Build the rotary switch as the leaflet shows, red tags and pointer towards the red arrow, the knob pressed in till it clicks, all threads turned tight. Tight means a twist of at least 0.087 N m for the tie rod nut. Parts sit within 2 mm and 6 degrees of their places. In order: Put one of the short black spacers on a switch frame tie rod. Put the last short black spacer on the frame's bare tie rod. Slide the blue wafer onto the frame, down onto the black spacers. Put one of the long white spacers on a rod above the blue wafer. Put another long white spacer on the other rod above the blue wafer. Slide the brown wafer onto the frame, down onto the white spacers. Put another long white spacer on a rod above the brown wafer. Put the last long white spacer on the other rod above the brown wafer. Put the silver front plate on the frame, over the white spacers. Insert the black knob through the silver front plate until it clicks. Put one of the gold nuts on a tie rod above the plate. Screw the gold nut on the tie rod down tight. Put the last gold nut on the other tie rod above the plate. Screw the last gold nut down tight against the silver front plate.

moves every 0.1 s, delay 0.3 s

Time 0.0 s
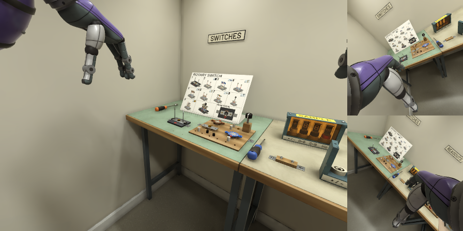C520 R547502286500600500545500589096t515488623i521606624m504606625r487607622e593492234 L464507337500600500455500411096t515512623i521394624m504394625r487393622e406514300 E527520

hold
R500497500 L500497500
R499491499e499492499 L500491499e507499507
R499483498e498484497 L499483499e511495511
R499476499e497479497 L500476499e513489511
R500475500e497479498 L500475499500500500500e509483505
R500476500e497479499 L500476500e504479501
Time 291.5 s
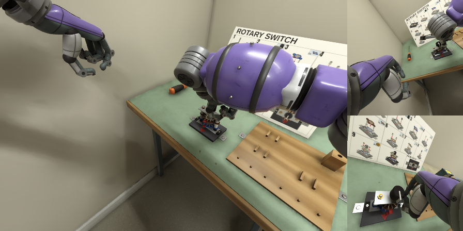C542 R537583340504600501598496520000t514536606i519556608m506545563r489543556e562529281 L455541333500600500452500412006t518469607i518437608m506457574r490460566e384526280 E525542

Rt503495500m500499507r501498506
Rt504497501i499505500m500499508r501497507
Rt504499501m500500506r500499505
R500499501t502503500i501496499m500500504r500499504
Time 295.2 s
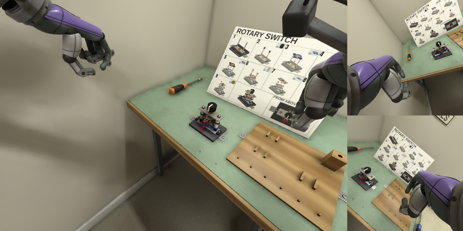C542 R554546300500600500560500580007t517531607i518563608m507543574r490540566e605505242 L455541333500600500452500412006t518469607i518437608m506457574r490460566e384526280 E525542

hold
hold
hold
hold
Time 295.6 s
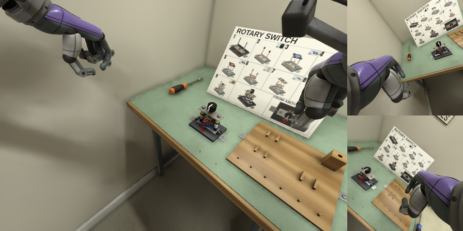C542 R554546300500600500560500580007t517531607i518563608m507543574r490540566e605505242 L455541333500600500452500412006t518469607i518437608m506457574r490460566e384526280 E525542

hold
hold
hold
hold
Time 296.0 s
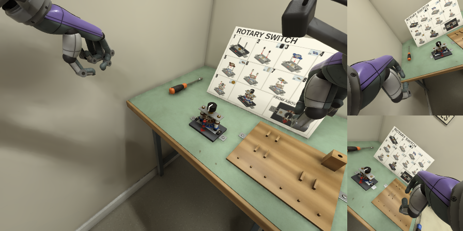C542 R554546300500600500560500580007t517531607i518563608m507543574r490540566e605505242 L455541333500600500452500412006t518469607i518437608m506457574r490460566e384526280 E525542

done
